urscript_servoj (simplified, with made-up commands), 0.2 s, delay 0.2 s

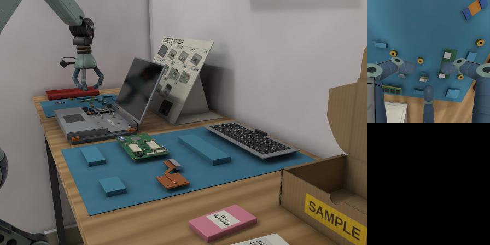R joints -41 27 95 -9 51 -23, 378 333 58, 0 -1 -100, 36 93 -1, 46, tips 0 -31 133, 27 15 133, -27 15 133. Torso joints 210. Base. Camera 99 -1183 345, 41 87 -28, 90 -43 -2
servoj([-0.7091, 0.4634, 1.6601, -0.1580, 0.8962, -0.3980])
rq_move(173)
set_thumb([0.000, -0.031, 0.133])
set_index([0.027, 0.015, 0.133])
set_middle([-0.027, 0.015, 0.133])
set_torso([0.210])
set_base([0.000, 0.000, 0.0000])

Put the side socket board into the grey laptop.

servoj([-0.7348, 0.5679, 1.5184, -0.1506, 0.9352, -0.6036])
rq_move(172)
set_base([0.000, 0.000, -0.0003])
